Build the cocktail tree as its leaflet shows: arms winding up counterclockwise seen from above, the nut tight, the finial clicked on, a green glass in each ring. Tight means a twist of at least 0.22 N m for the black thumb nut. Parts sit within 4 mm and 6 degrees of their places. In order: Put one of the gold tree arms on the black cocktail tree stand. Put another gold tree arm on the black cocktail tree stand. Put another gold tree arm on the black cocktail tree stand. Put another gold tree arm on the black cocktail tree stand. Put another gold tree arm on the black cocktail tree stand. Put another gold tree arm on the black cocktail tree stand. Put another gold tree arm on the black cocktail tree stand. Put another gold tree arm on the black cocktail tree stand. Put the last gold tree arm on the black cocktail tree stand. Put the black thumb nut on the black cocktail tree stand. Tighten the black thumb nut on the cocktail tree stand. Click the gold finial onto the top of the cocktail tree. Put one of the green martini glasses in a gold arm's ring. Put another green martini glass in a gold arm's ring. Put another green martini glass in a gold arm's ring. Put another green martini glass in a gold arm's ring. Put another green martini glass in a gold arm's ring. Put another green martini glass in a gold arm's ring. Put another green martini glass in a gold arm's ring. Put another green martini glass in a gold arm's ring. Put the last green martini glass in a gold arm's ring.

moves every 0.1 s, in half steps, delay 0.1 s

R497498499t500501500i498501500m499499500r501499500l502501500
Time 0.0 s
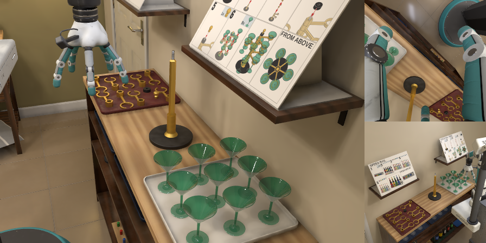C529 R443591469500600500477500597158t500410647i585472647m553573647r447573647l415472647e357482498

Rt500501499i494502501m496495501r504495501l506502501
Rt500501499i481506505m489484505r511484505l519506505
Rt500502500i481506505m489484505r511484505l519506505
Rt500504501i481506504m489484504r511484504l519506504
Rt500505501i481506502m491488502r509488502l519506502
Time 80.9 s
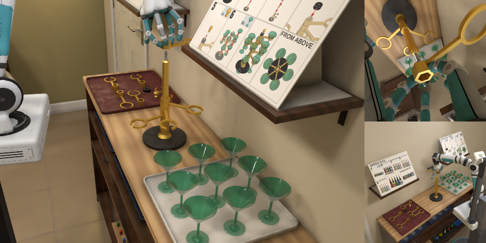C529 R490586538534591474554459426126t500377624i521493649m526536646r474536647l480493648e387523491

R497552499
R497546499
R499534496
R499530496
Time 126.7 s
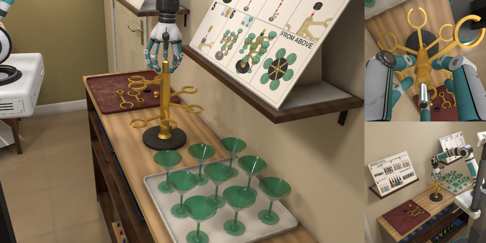C529 R488606540496599488440507579069t500461646i529491646m526536646r474536647l471491647e412496502

R503422490500502500500
R488438507499510498500
R467462525499520498500
R445490543501530496500
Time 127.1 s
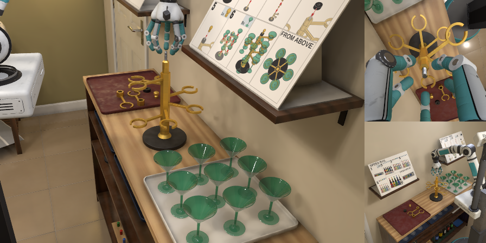C529 R488591539497599488442508581069t500461646i529491646m526536646r474536647l471491647e407493499

R434516554502536493500
R434532558502536493500
R438540557502536495500
R442550557504538494500
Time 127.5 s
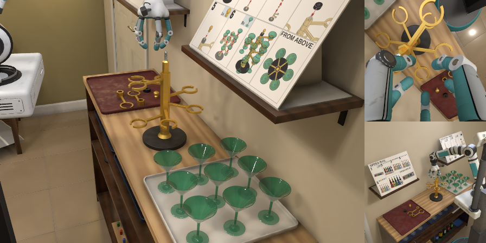C529 R476593551499599489465509593069t500461646i529491646m526536646r474536647l471491647e401491501

R445558558504538494500
R447562560504536494500
R449564559504536494500
R452562560505538496500
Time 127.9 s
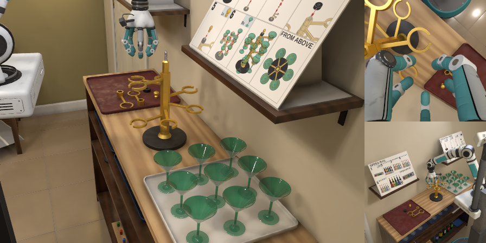C529 R464606565501600492493509599069t500461646i529491646m526536646r474536647l471491647e400493508

R454562561505538496500
R457562563504536494500
R457562564504536494500
R457560564502538495500
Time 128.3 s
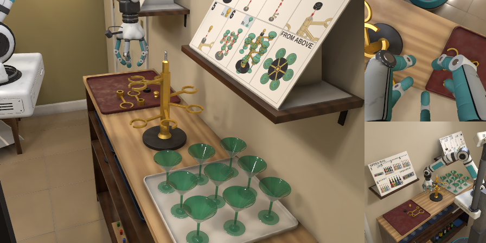C529 R454620579503600493521506597069t500461646i529491646m526536646r474536647l471491647e402498518

R457560564503538497500
R459560564505538496500
R461560563502538495500
R461560563502536495500
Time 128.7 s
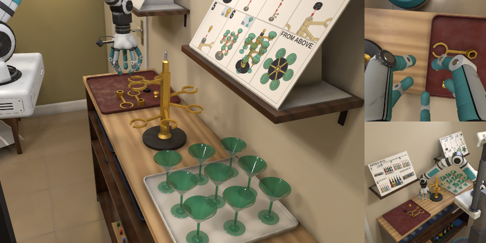C529 R446634595504600494549503587069t500461646i529491646m526536646r474536647l471491647e402506531

R461560563502536495500
R461558563502538495500
R464558564503538497500
R466558564503536497500
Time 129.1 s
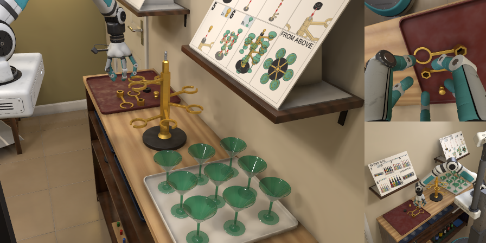C529 R438648609506599492572501570069t500461646i529491646m526536646r474536647l471491647e401518544

R468560563501536496500
R472558563501534496500
R483554559502530495500
R504536541503520497500
